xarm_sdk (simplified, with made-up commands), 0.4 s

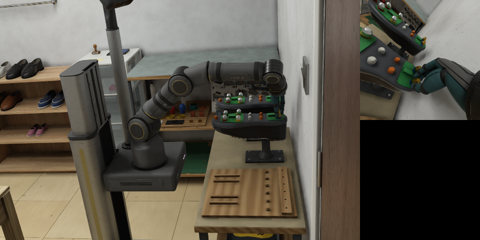R 566 14 194, 0 -1 -100, 29 96 -1, 15, tips 13 26 105, 20 52 106, 5 56 106. Base. Camera 515 -1448 790, -20 90 -38, 98 17 -11
arm.set_servo_cartesian([566.2, 13.7, 194.0, -179.7, 0.0, 163.4])
arm.set_gripper_position(162)
arm.move_thumb(13.2, 25.7, 104.7)
arm.move_index(20.3, 51.8, 105.9)
arm.move_middle(5.0, 55.5, 105.6)
base.move(0.0, 0.0, 0.0)

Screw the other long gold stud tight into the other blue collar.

arm.set_servo_cartesian([565.6, 14.3, 193.5, -179.7, 0.0, 124.2])
arm.set_gripper_position(0)
arm.move_thumb(13.0, 33.3, 103.5)
arm.move_index(19.3, 48.2, 104.4)
arm.move_middle(5.0, 51.5, 104.1)
base.move(0.1, 0.1, 0.0)
